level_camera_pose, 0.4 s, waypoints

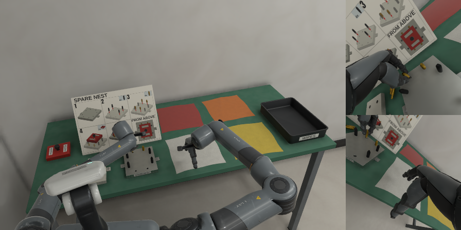R 38 858 887, 0 100 0, -19 0 98, 96, tips 17 -13 122, 29 106 123, 6 107 125, -18 107 121. L -262 906 1019, 0 100 0, 20 0 -98, 0, tips 16 -35 123, 24 -57 125, 6 -45 64, -14 -42 57. Base. Camera 1778, -3 58 82, 100 6 0
R510714472500600500481500598096t500500500i500500500m500500500r500500500 L435727505500600500520500402000t500500500i500500500m500500500r500500500 B500500500

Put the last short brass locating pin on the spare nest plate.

L434728505t503490497i499511496
